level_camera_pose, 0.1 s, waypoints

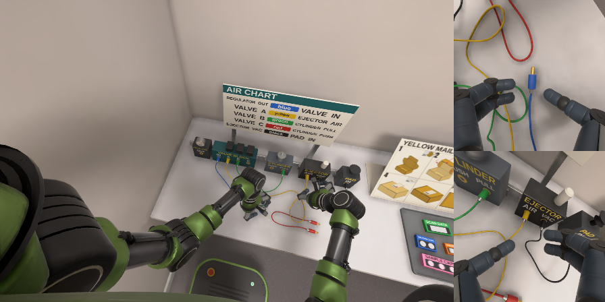R 370 849 356, 22 71 67, 89 -42 15, 40, tips 0 -29 129, 12 28 131, -12 28 130. L 150 935 288, 46 89 2, -66 36 -66, 40, tips 0 29 130, 12 -28 130, -12 -28 131. Base. Camera 964, 0 84 54, 100 0 0
R592712339522571567589458515040t500500500i500500500m500500500 L537734322546589502434536434040t500500500i500500500m500500500 B500500500

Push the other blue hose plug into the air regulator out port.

R592712339523571567589458515041t500499500 L539739322544588484438517424028t500493500i500507500m500507500
